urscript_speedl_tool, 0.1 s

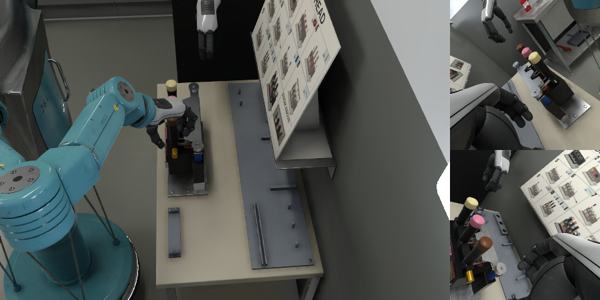R -100 804 707, 8 100 3, 78 -8 62, 44, tips 15 17 125, 24 76 125, 6 76 125. L -39 857 1073, 1 100 0, -9 0 100, 42, tips 15 -18 124, 24 -75 126, 7 -75 125. Base. Camera 1075, 1 77 64, 100 -2 0

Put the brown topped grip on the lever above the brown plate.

speedl(in_tool([-0.080, -0.064, -0.021, 0.27, 0.07, -0.66]), a=5) # right
rq_move(139) # right
set_thumb([0.000, 0.000, 0.000]) # right
set_index([0.000, 0.000, 0.000]) # right
set_middle([0.000, 0.000, 0.000]) # right
speedl(in_tool([0.000, 0.000, 0.000, 0.00, 0.00, 0.00]), a=5) # left
rq_move(143) # left
set_thumb([0.000, 0.000, 0.000]) # left
set_index([0.000, 0.000, 0.000]) # left
set_middle([0.000, 0.000, 0.000]) # left
set_base([0.000, 0.000, 0.00])
